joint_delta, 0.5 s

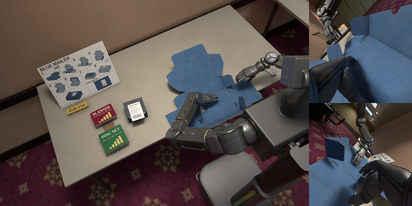R joints 20 54 -39 91 -69 58 96, 437 -217 839, 7 30 -95, 11 95 30, 62, tips 13 2 104, 18 77 105, 3 77 105, -11 78 103, -23 78 91. L joints 37 30 -69 86 74 -48 -49, 429 33 757, 1 -2 -100, -5 100 -2, 81, tips 12 31 88, 18 -110 89, 3 -112 90, -11 -111 87, -26 -105 71. Torso joints 772. Base. Camera -138 546 2112, 48 -15 -87, -43 -90 -9

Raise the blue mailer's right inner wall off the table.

R084569753628772292288501t500499500i500500500m500500500r500500500l501500500 L500494497487496499504500t501497503i500500500m498512507r500501501l500500499 B500500500
